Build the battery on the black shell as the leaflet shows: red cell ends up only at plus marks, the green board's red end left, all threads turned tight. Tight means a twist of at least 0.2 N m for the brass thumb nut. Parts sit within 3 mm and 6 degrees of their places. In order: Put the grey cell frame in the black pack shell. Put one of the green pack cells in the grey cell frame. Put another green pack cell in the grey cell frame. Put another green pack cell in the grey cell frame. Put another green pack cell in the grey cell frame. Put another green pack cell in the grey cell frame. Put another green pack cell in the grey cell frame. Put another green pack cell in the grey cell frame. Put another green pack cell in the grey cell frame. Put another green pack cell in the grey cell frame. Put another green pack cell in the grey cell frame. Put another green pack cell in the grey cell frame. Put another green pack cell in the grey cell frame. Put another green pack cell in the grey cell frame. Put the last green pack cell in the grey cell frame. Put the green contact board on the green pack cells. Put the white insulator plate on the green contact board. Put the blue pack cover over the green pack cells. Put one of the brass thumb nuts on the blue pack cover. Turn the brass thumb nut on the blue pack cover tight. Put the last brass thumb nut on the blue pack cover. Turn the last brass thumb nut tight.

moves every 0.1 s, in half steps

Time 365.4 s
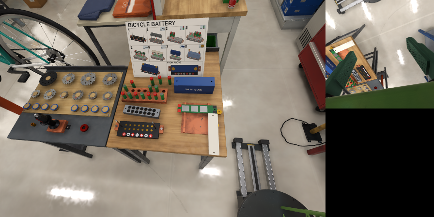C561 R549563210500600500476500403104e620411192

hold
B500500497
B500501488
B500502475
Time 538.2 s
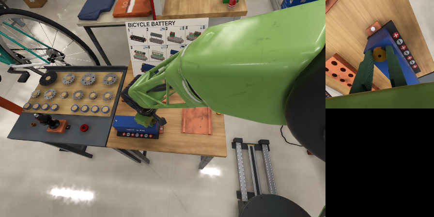C561 R470662317500600500447500415024e539522264

R500500500500580500500
R500500500500580500500
R498500499500580500500
R498500499500580500500
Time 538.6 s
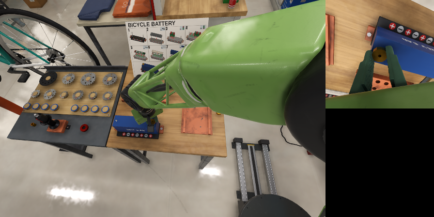C561 R470662317500600500408500460024e539522264

R498500499500580500500
R500500500500580500500
R500500500500580500500
R498500499500582500500
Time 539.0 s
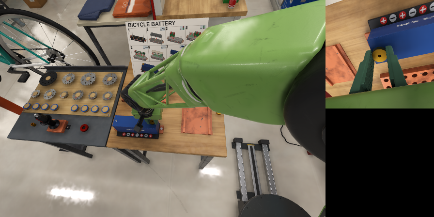C561 R470662317500600500401500511024e539522264

R498500499500582500500
R498500499500580500500
R500500500500580500500
R498500499500580500500
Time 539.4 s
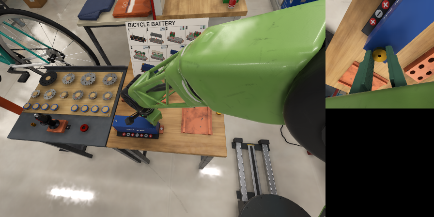C561 R470662317500600500430500571024e539522264

R498500499500582500500
R498500499500584500500
R498500499500584500500
R498500499500584500500
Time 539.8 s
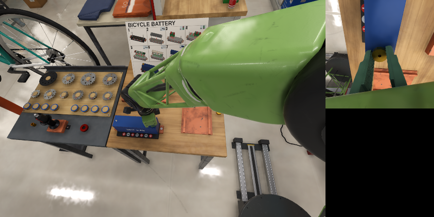C561 R470662317500600500485500599024e539522264

R498500499500580500500
R498500499500554500500
R498500499500522500500
hold
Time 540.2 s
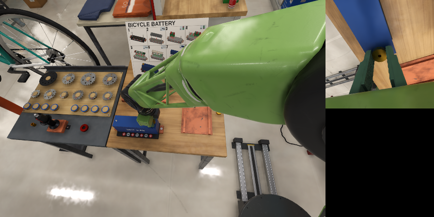C561 R470662317500600500524500597024e539522264

R498500499500500500500
hold
R500500500500500500500
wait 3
R500500500500500500510
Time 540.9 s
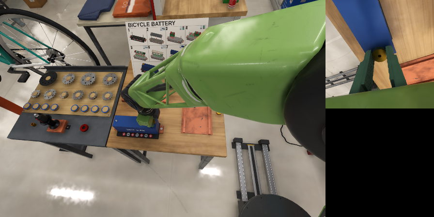C561 R470662317500600500525500597024e539522264

hold
hold
hold
hold
R500500500500478500500
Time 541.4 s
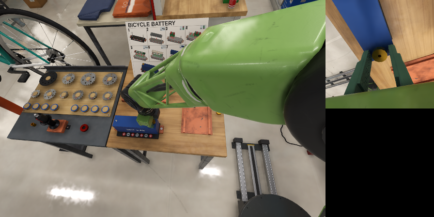C561 R470662317500600500526500597034e539522264

R498500499500446500500
R498500499500428500500
R500500500500422500500
R500500500500418500500
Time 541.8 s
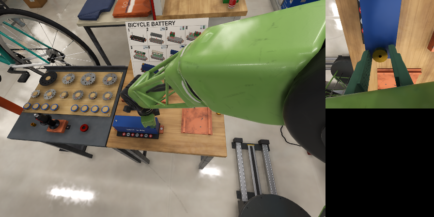C561 R470662317500600500478500598034e539522264

R500500500500416500500
R500500500500418500500
R500500500500420500500
R500500500500420500500
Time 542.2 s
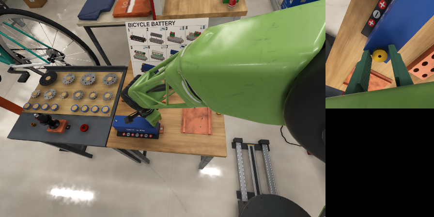C561 R470662317500600500426500567034e539522264

R500500500500420500500
R500500500500420500500
R500500500500420500500
R500500500500420500500
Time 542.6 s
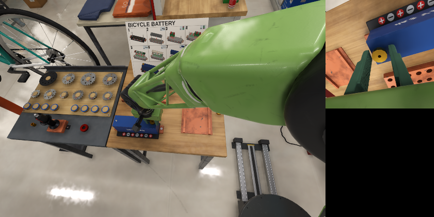C561 R470662317500600500401500513034e539522264

R500500500500420500500
R500500500500420500500
R500500500500418500500
R500500500500418500500
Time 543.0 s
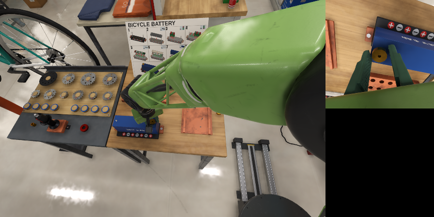C561 R470662317500600500411500454034e539522264

R500500500500420500500
R500500500500420500500
R500500500500420500500
R500500500500420500500
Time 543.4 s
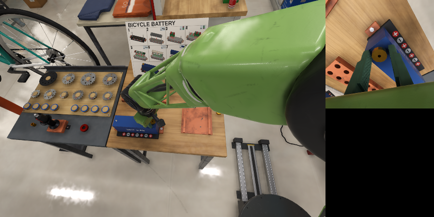C561 R470662317499600500453500412034e539522264

R500500500500420500500
R500500500500420500500
R500500500500420500500
R500500500500420500500
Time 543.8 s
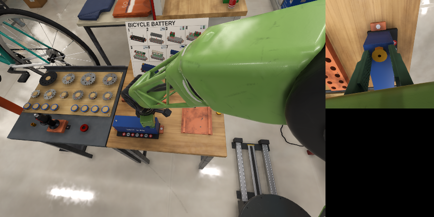C561 R470662317499600500511500401034e539522264

R500500500500420500500
R500500500500420500500
R500500500500420500500
R500500500500418500500
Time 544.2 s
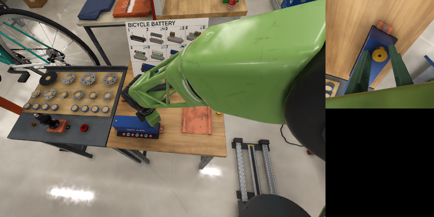C561 R470662317499600500565500424034e539522264

R500500500500418500500
R500500500500420500500
R500500500500420500500
R500500500500420500500
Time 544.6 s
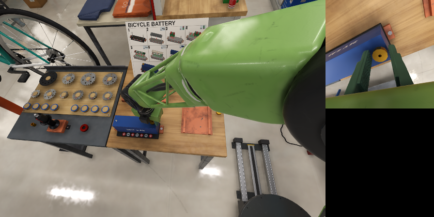C561 R470662317500600499595500468034e539522264

R500500500500420500500
R500500500500420500500
R500500500500420500500
R500500500500430500500
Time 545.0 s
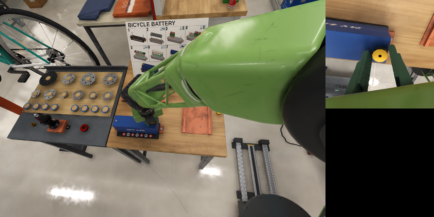C561 R470662317500600499594500535034e539522264

R500500500500460500500
hold
hold
R500500500500500500481
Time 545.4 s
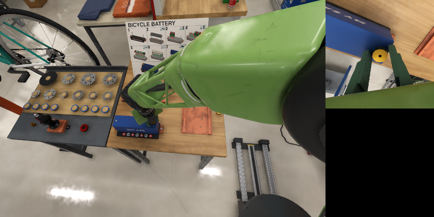C561 R470662317500600500586500551034e539522264

hold
hold
hold
hold
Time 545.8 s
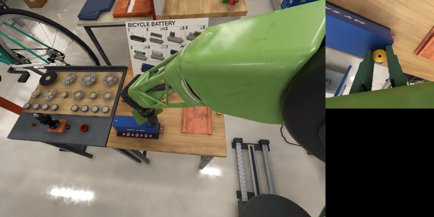C561 R470662317500600500586500551024e539523264

hold
R498500499500534500500
R498500499500568500500
R498500499500580500500
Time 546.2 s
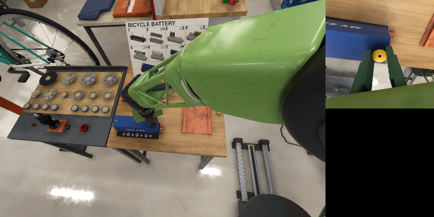C561 R470662317500600499598500522024e539523264

R500500500502580501500
R500500500502582501500
R498500499500582500500
R498500499500582500500
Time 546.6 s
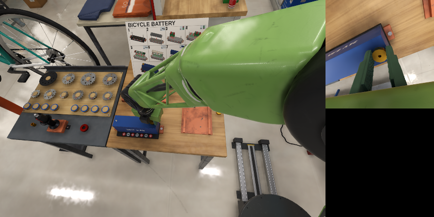C561 R470662317500600500593500462024e539522264

R498500499500580500500
R498500499500580500500
R498500499500582500500
R498500499500582500500
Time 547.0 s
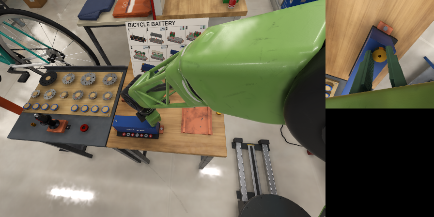C561 R470662317500600500555500416024e539522264

R498500499500580500500
R498500499500580500500
R498500499500582500500
R498500499500582500500
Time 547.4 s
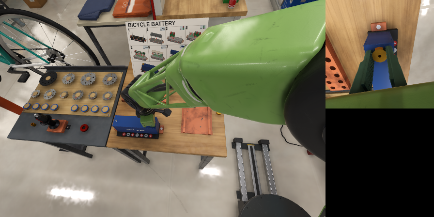C561 R470662317500600500497500400024e539522264

R498500499500580500500
R498500499500580500500
R498500499500582500500
R498500499500582500500
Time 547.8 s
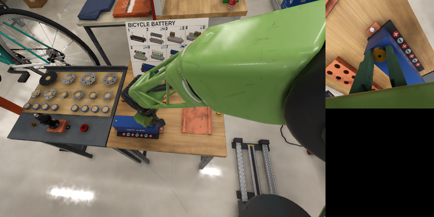C561 R470662317500600500441500419024e539522264

R498500499500580500500
R500500500500580500500
R500500500500580500500
R498500499500582500500
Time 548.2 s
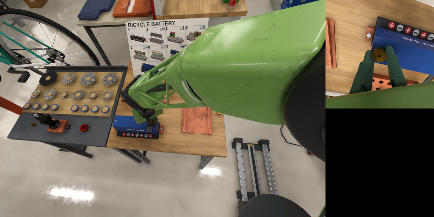C561 R470662317500600500406500467024e539522264

R498500499500582500500
R498500499500580500500
R500500500500580500500
R500500500500580500500
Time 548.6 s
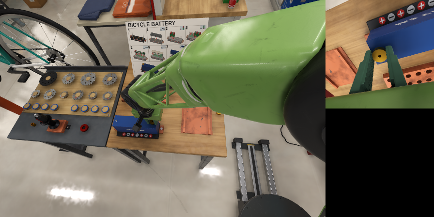C561 R470662317500600500404500527024e539522264

R500500500500580500500
R498500499500580500500
R498500499500580500500
R500500500500580500500
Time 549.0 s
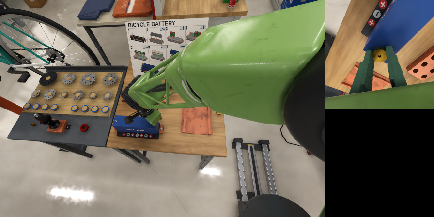C561 R470662317500600500435500576024e539522264

R500500500500582500500
R500500500500584500500
R498500499500584500500
R499500497500584500500
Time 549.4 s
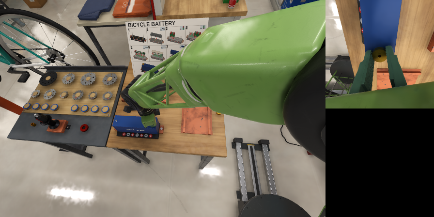C561 R470662317500600500492500600024e539522264

R500500500500582500500
R500500500498556499500
hold
R498500499500504500500
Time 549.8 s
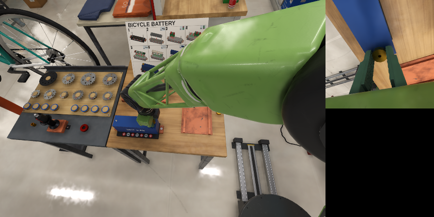C561 R470662317500600500525500597024e539522264

hold
hold
R500500500500500500510
hold
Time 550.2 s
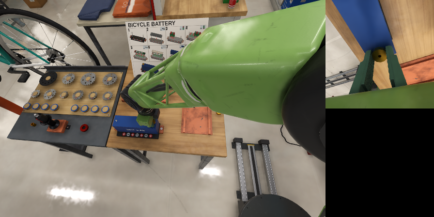C561 R470662317500600500525500597027e539522264

hold
hold
R500500500500496500500
R500500500500470500500
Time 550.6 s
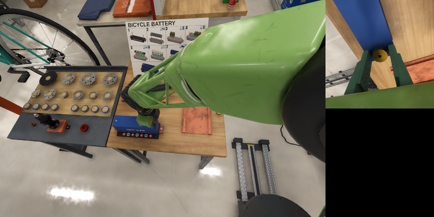C561 R470662317500600500524500597034e539522264

R500500500500438500500
R500500500500422500500
R500500500500418500500
R500500500500416500500
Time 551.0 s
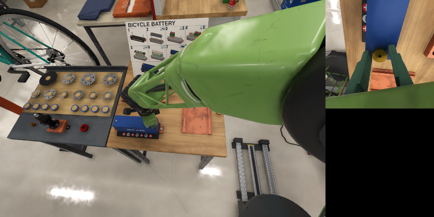C561 R470662317500600500465500594034e539522264

R500500500500416500500
R500500500500418500500
R500500500500420500500
R500500500500420500500
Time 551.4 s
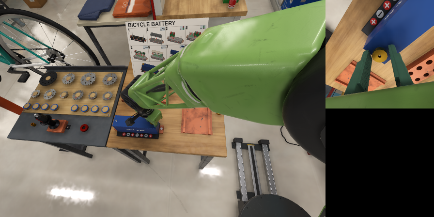C561 R470662317500600500417500556034e539522264

R500500500500420500500
R500500500498420499500
R500500500498420499500
R500500500500420500500
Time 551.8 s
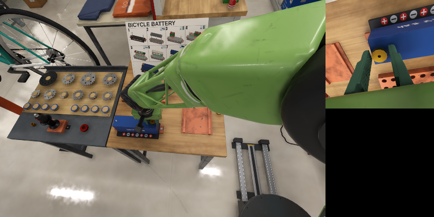C561 R470662317500600500400500499034e539523264

R500498500500420500500
R500500500500420500500
R500500500500420500500
R500500500500420500500
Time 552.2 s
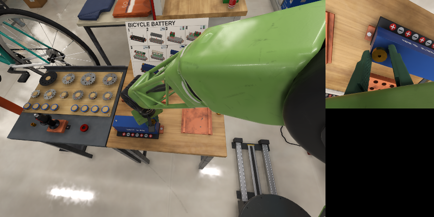C561 R470662317500600500418500443034e539522264

R500500500500418500500
R500500500500418500500
R500500500500420500500
R500500500500420500500
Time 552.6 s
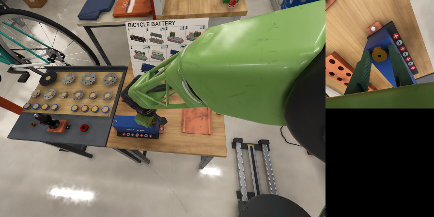C561 R470662317500600501465500406034e539522264

R500500500500420500500
R500500500500420500500
R500500500500420500500
R500500500498420499500
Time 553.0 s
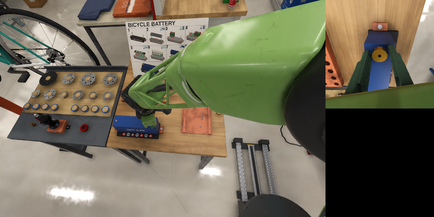C561 R470662317500600500525500403034e539522264

R500500500498420499500
R500500500500420500500
R501500498500420500500
R501500498500420500500
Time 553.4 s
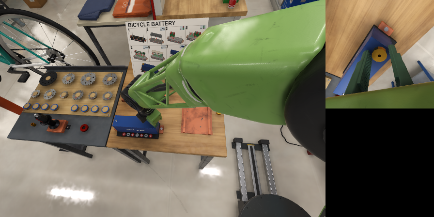C561 R470662316500600500575500434034e539522264

R498502499500420500500
R500500500499420502500
R500498500499420502500
R500500500500418500500
